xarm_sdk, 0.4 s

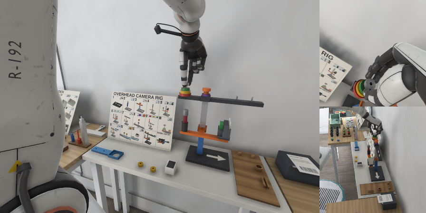R 657 127 384, 1 1 -100, 95 32 1, 22, tips 21 43 176, 34 86 178, 9 87 178, -15 61 80, -31 59 72. Camera 74 -211 481, 72 62 -31, 65 -76 1
arm.set_servo_cartesian([657.4, 127.4, 384.3, 179.3, -0.1, 108.5])
arm.set_gripper_position(139)
arm.move_thumb(21.3, 42.7, 176.3)
arm.move_index(34.1, 85.6, 177.9)
arm.move_middle(8.8, 86.9, 177.5)
arm.move_ring(-14.6, 61.0, 79.5)
arm.move_little(-31.2, 59.4, 72.4)

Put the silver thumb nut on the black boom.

arm.set_servo_cartesian([657.1, 127.2, 382.3, 179.3, -0.1, 108.5])
arm.set_gripper_position(47)
arm.move_thumb(22.3, 57.4, 172.5)
arm.move_index(32.9, 79.3, 175.9)
arm.move_middle(8.0, 79.5, 174.6)
arm.move_ring(-14.9, 61.5, 79.1)
arm.move_little(-30.5, 59.3, 72.4)
